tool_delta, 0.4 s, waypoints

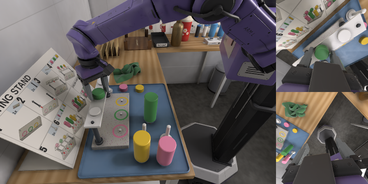R 198 149 838, 0 100 0, 67 0 74, 94. L -159 359 417, 0 100 0, 74 0 67, 59. Camera 529, -1 66 76, 100 1 0

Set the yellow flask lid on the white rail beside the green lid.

R500500500499500500500 L500499490500500500501
